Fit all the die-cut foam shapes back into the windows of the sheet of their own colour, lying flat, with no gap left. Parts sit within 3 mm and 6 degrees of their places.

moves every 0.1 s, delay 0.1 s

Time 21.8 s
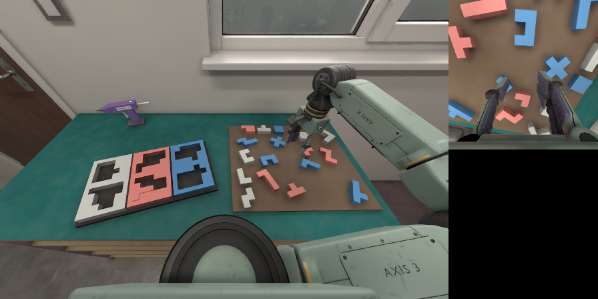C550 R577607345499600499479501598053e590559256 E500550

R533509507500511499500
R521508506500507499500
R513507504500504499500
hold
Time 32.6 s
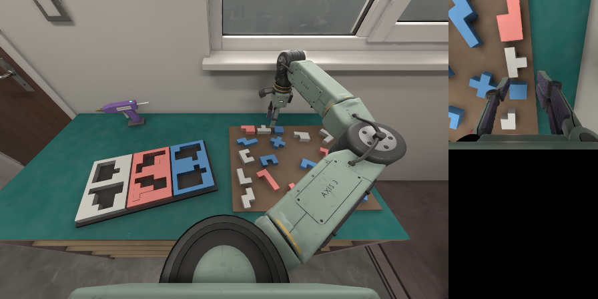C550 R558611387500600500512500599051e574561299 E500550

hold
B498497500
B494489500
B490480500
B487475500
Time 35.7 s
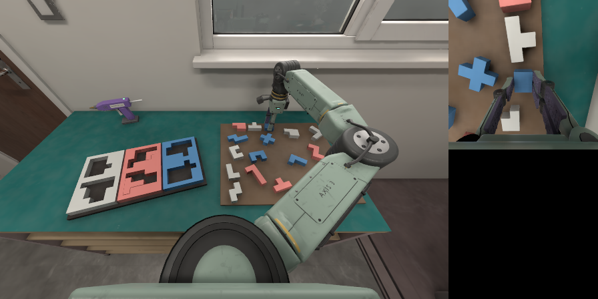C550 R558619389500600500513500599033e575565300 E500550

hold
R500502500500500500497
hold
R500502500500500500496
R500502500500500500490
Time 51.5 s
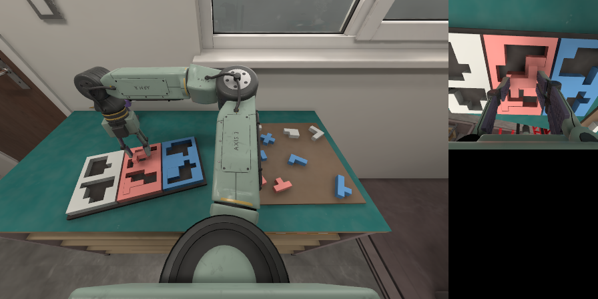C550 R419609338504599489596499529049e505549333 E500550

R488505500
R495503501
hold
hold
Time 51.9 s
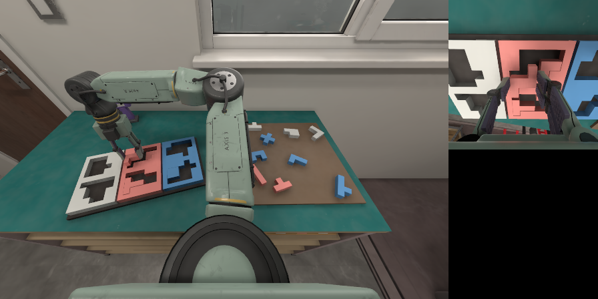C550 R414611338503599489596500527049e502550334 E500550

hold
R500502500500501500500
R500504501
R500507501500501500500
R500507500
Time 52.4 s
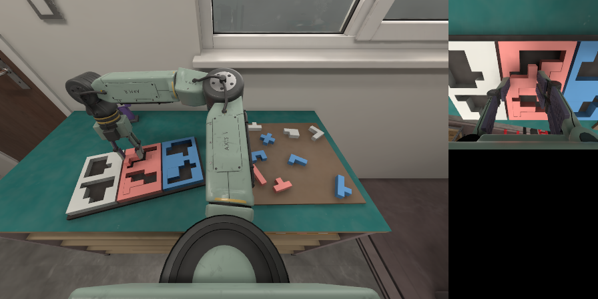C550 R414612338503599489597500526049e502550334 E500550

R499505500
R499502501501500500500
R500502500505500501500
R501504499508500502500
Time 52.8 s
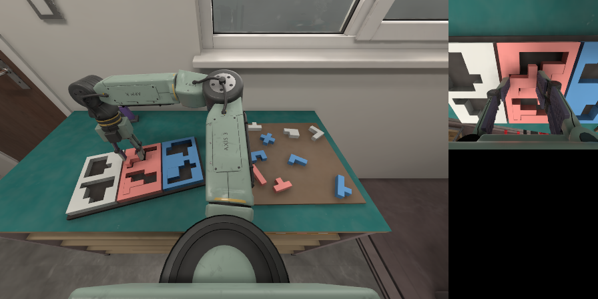C550 R414614338503599489597500526049e502551334 E500550

R502505498508500502500
R502506498506500502500
R502504498
R501502499
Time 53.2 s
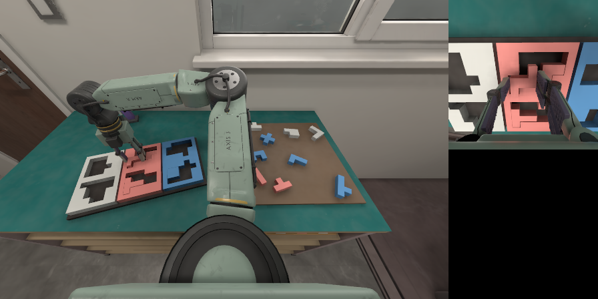C550 R414616337500600500597500526049e505548333 E500550

R500500500500500500500
hold
R500500500500500500523
hold
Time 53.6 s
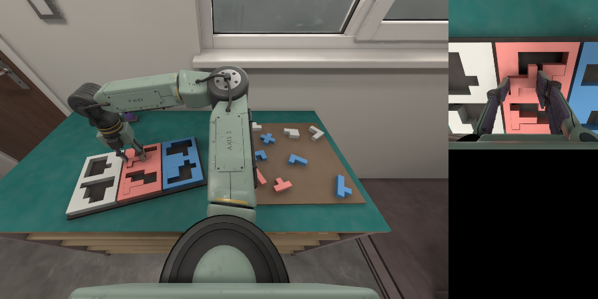C550 R414616337500600500597500526050e505548333 E500550

hold
hold
hold
hold
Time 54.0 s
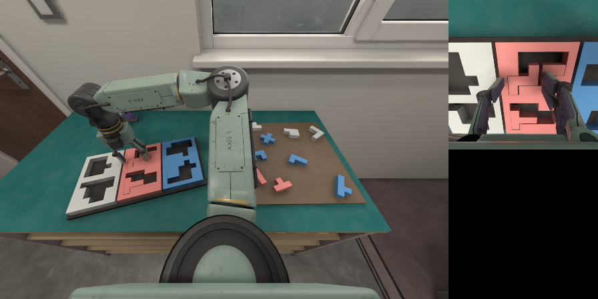C550 R414616337500600500597500526072e505548333 E500550

hold
hold
R503494500
R508487499500500500460
R518482498500499500460e519495497
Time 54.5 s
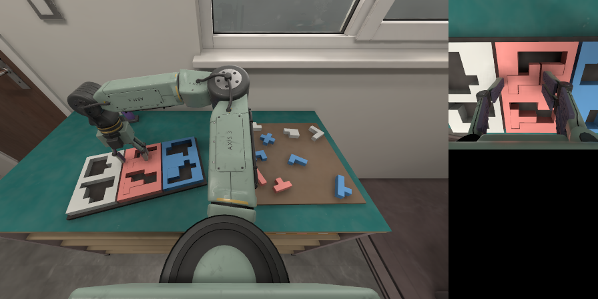C550 R415615337500600500597500526072e505548333 E500550

R529482497500499500460e529505499
R543485495500498500463e542508497
R554488494500498500500
R562490493500498500500
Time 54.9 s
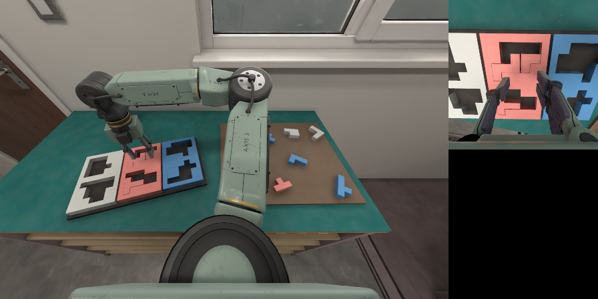C550 R432608335499600501596500528042e523548330 E500550

R564493493499498499500
R565497492499497499500
R567499492499497499500
R567500492500497499500
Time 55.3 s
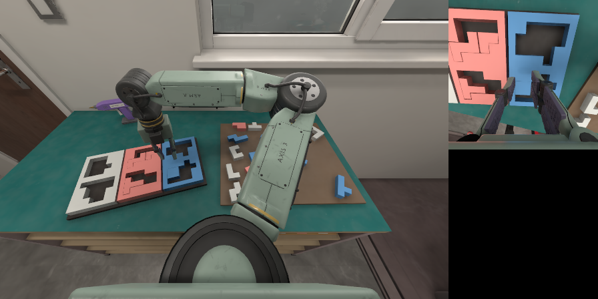C550 R458606332499600501595501532030e548549320 E500550

R567500492500497499500
R566501492499497499500e555509452
R567501493499498499500e551510447
R567500493499498499500e547516445
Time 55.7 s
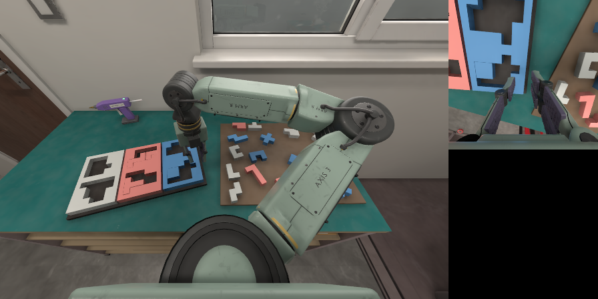C550 R485606329500600501594500535030e571553300 E500550

R565500492499497500500e540518443
R566502492499497499500e537521440
R566504492500497499500e529515437
R559506493e520507441
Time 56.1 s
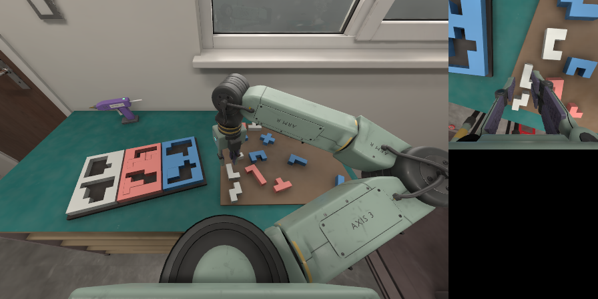C550 R508606326499600501592501538030e584559282 E500550

R554508494500498499500e513496443
R545509495499498499500e508496455
R535509496e505501468
R522509498500499499500
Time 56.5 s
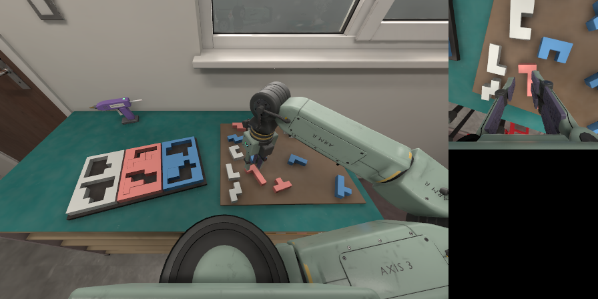C550 R531610323499600500591501541030e591562256 E500550

R513507499
hold
R502501500500500500500
hold
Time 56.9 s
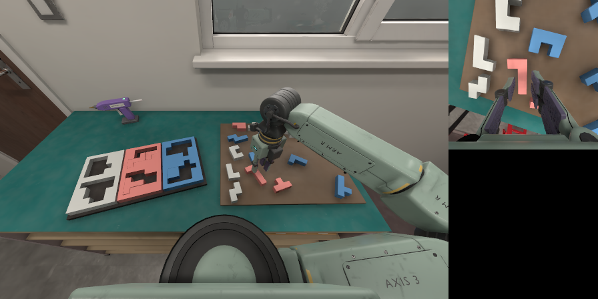C550 R534612323500600500591500541030e591563253 E500550

hold
R499506501
R498513501
R498517500
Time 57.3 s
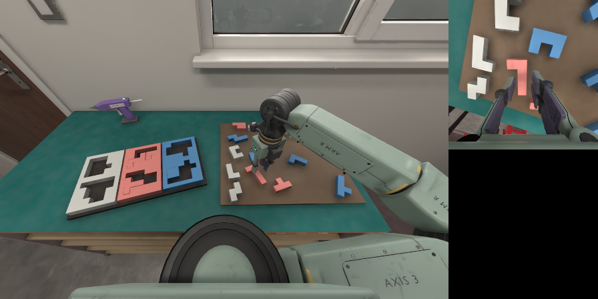C550 R534613323500600500591500541030e591563254 E500550

R499516500
R499513500
R499509500
hold
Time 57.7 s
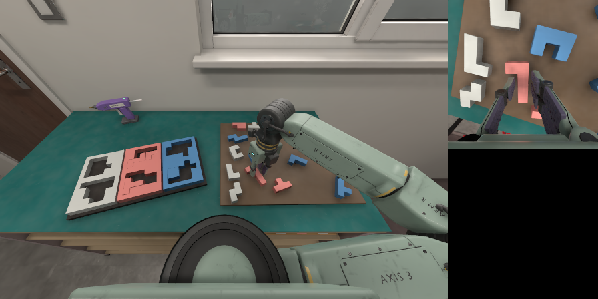C550 R533619323500600500591500541030e592567254 E500550

R500501500500501500500
hold
R500500500500500500479
hold
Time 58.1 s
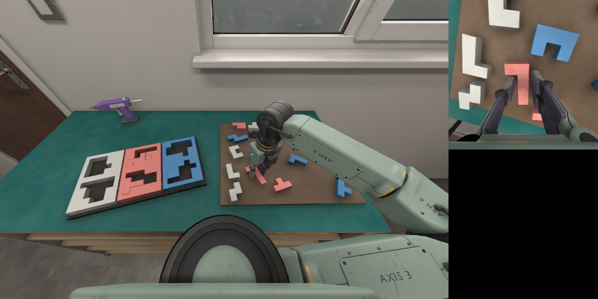C550 R533620323500600500591500541030e592567254 E500550

hold
hold
hold
hold
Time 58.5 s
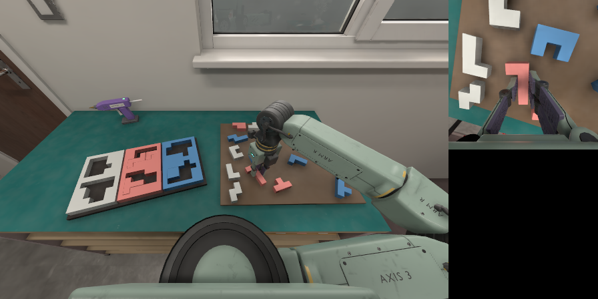C550 R533620323500600500591500541018e592567254 E500550

hold
hold
hold
hold
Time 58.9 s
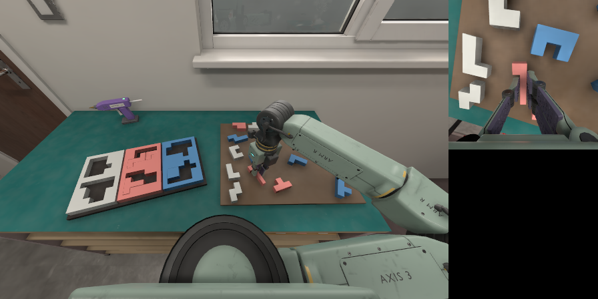C550 R533620323500600500591500541011e592567254 E500550

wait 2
R500492500
R500484500
R497478501500499500500
R491478502500497500500
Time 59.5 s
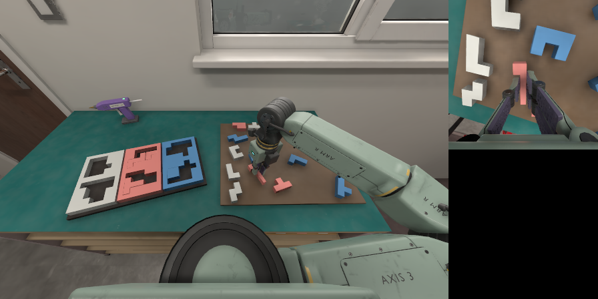C550 R533616323500600500591500541011e591564254 E500550

R481479504499493499500
R470483507499489499500
R457487510499485499500
R448492512499482499500
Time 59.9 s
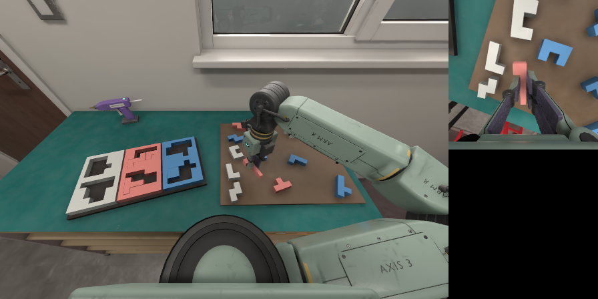C550 R524608325501600500586499551011e588558267 E500550

R441496513498479499500
R438499514498478499500
R437500514499478499500
R438500514499478499500
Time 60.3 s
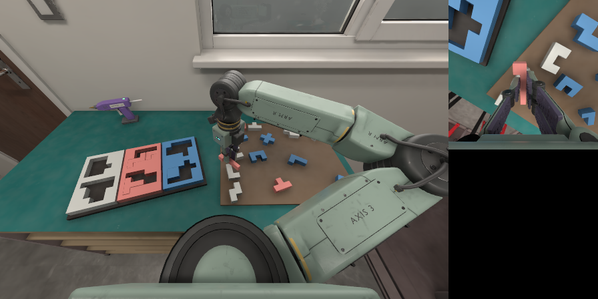C550 R500606331504600498567499574011e576552293 E500550

R437500514499478499500e453498559
R438500514499478499500
R437500514500478499500
R437501515500478499500
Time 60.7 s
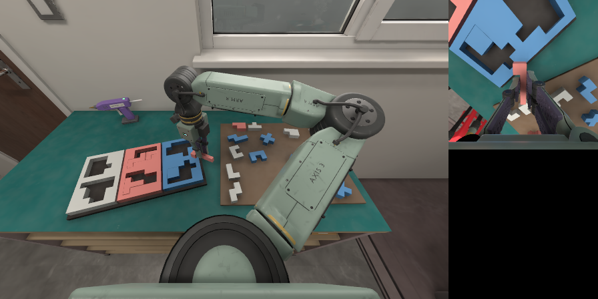C550 R474606336507600497541500591011e554551316 E500550

R439501515500478499500
R438501515500478499500
R436501515500478499500
R438503515500478499500
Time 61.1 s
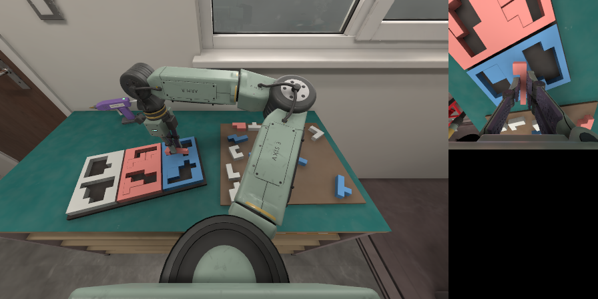C550 R449606342510599499511500599011e528551330 E500550

R443505514501479499500
R449506513501482499500
R459507511501485500500
R469507509501489500500
